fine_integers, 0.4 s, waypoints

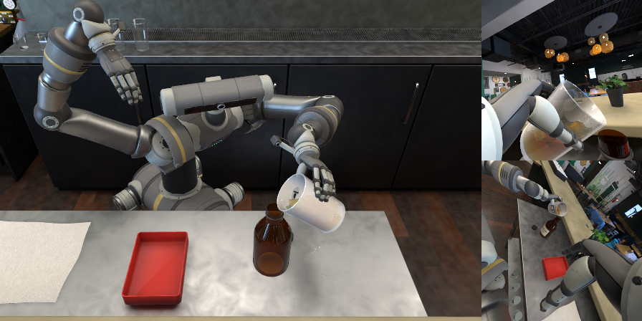R 311 -301 380, 0 0 -100, 100 0 0, 81, tips 13 -10 103, 18 89 104, 3 90 105, -11 90 102, -24 88 86. L 801 -164 248, 37 -75 -54, -76 9 -65, 81, tips 12 11 103, 18 -90 104, 4 -85 106, -11 -84 103, -23 -88 85. Camera 1132 -704 838, -56 55 -62, 71 71 0
31057,-30068,37994,-22209,-22161,17,8060,1252,-1036,10329,1775,8900,10427,330,8963,10528,-1055,8991,10217,-2367,8785,8576,80137,-16445,24786,14464,-22382,14444,8060,1207,1134,10288,1808,-8999,10390,353,-8484,10586,-1069,-8351,10293,-2338,-8807,8544

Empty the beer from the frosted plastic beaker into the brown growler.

31055,-30046,38074,-22220,-22201,-12,8060,1252,-1034,10329,1776,8898,10428,330,8961,10529,-1056,8989,10218,-2368,8783,8577,80156,-16454,24910,14452,-22409,14463,7110,1221,-3661,10394,1808,-7099,10790,395,-6813,10461,-1053,-7693,10381,-2339,-8723,8565
